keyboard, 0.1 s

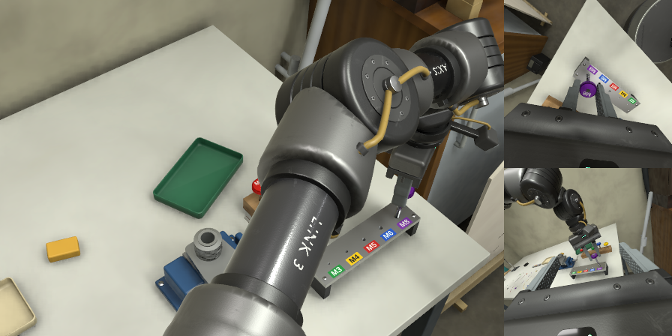R 399 627 531, -80 7 60, 60 21 77, 110. L 236 750 625, 0 100 0, -45 0 -89, 29. Camera 856, 1 75 66, 100 -1 0

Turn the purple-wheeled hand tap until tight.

L> s1 e13 x5
